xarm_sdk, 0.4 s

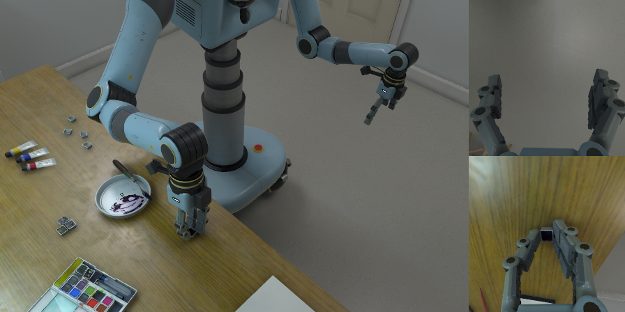R 479 -550 763, 7 -8 -99, -18 98 -9, 18. L 484 241 623, -9 0 -100, 0 100 0, 104. Camera 903 -845 1505, -50 50 -71, 70 71 0
right.set_servo_cartesian([479.5, -549.6, 762.9, -174.6, 3.0, -169.4])
right.set_gripper_position(145)
left.set_servo_cartesian([484.1, 240.9, 623.0, 180.0, -4.9, 180.0])
left.set_gripper_position(850)

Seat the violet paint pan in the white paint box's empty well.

right.set_servo_cartesian([477.7, -567.7, 787.3, -174.6, 3.0, -168.9])
right.set_gripper_position(103)
left.set_servo_cartesian([484.1, 240.9, 622.9, 180.0, -4.9, 180.0])
